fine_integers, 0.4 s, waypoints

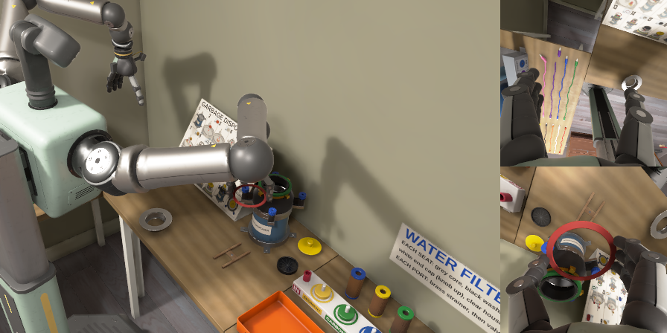R 463 -359 250, 0 2 -100, -47 88 2, 103, tips 0 -64 145, 23 52 147, 0 57 146, -23 54 147. L 476 236 349, 0 0 -100, 0 -100 0, 126, tips 0 76 145, 23 -74 147, 0 -74 147, -23 -74 147. Base. Camera -437 -1032 1201, 64 48 -60, 64 -76 7
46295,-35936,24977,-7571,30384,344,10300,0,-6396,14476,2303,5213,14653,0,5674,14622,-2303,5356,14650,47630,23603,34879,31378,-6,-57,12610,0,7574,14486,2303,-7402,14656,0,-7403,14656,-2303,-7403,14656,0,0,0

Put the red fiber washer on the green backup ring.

55421,-36794,26566,-9407,29922,400,8817,0,-5422,14653,2303,4881,14665,0,4916,14675,-2303,4919,14664,47679,23649,34813,31431,-1,-13,12610,0,7574,14486,2303,-7402,14656,0,-7403,14656,-2303,-7403,14656,21,9,-3
